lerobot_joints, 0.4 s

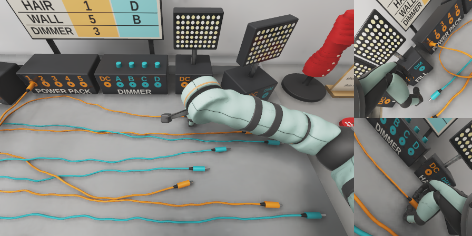R joints 78 37 -53 110 75 -119 114, 561 -38 797, 0 0 -100, 100 1 0, 10, tips 15 23 91, 15 55 91, 5 36 63. L joints 32 98 -13 71 126 -67 -1, 555 595 885, 0 0 -100, -100 9 0, 11, tips 14 -23 90, 14 -56 91, 6 -37 62. Torso joints 115. Base. Head 0 34. Camera 242 2 1206, 62 0 -79, 0 -100 0
{"right_j1.pos": 77.7, "right_j2.pos": 36.8, "right_j3.pos": -53.5, "right_j4.pos": 109.9, "right_j5.pos": 75.3, "right_j6.pos": -119.1, "right_j7.pos": 114.1, "right_grip.pos": 13, "right_thumb_x.pos": 14.6, "right_thumb_y.pos": 23.1, "right_thumb_z.pos": 90.5, "right_index_x.pos": 14.5, "right_index_y.pos": 55.5, "right_index_z.pos": 91.0, "right_middle_x.pos": 5.3, "right_middle_y.pos": 36.4, "right_middle_z.pos": 62.8, "left_j1.pos": 32.4, "left_j2.pos": 97.7, "left_j3.pos": -12.5, "left_j4.pos": 71.1, "left_j5.pos": 126.4, "left_j6.pos": -67.3, "left_j7.pos": -0.8, "left_grip.pos": 14, "left_thumb_x.pos": 14.2, "left_thumb_y.pos": -22.8, "left_thumb_z.pos": 90.2, "left_index_x.pos": 14.4, "left_index_y.pos": -56.0, "left_index_z.pos": 91.5, "left_middle_x.pos": 5.5, "left_middle_y.pos": -36.9, "left_middle_z.pos": 62.0, "t1.pos": 114.6, "forward.pos": 0.0, "left.pos": 0.0, "turn_left.pos": 0.0, "pan.pos": -0.1, "tilt.pos": 33.9}

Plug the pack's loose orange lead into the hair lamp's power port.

{"right_j1.pos": 77.6, "right_j2.pos": 36.9, "right_j3.pos": -53.5, "right_j4.pos": 109.9, "right_j5.pos": 75.4, "right_j6.pos": -119.0, "right_j7.pos": 114.0, "right_grip.pos": 4, "right_thumb_x.pos": 14.6, "right_thumb_y.pos": 27.1, "right_thumb_z.pos": 90.5, "right_index_x.pos": 14.7, "right_index_y.pos": 48.8, "right_index_z.pos": 91.3, "right_middle_x.pos": 5.2, "right_middle_y.pos": 36.4, "right_middle_z.pos": 62.9, "left_j1.pos": 32.5, "left_j2.pos": 97.7, "left_j3.pos": -12.5, "left_j4.pos": 71.0, "left_j5.pos": 126.4, "left_j6.pos": -67.3, "left_j7.pos": -0.8, "left_grip.pos": 14, "left_thumb_x.pos": 14.1, "left_thumb_y.pos": -22.6, "left_thumb_z.pos": 90.2, "left_index_x.pos": 14.0, "left_index_y.pos": -56.0, "left_index_z.pos": 91.4, "left_middle_x.pos": 5.5, "left_middle_y.pos": -36.3, "left_middle_z.pos": 61.6, "t1.pos": 114.3, "forward.pos": 0.0, "left.pos": -0.2, "turn_left.pos": 0.0, "pan.pos": -0.3, "tilt.pos": 33.8}
